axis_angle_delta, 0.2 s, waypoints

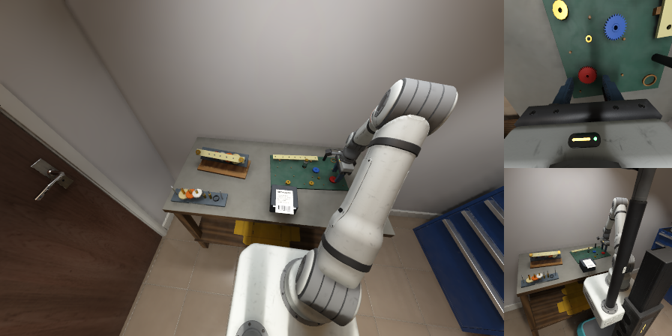R 564 -196 63, 0 0 -100, 100 1 0, 55. Base. Head 8 51. Camera -1 160 746, 63 8 -77, 13 -99 0

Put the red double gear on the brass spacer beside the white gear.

position: -0.1 0.0 -2.3; rotation: -0.66 -0.23 0.71 0.6
base: 0.0 0.0 0.0
head: -0.1 0.0
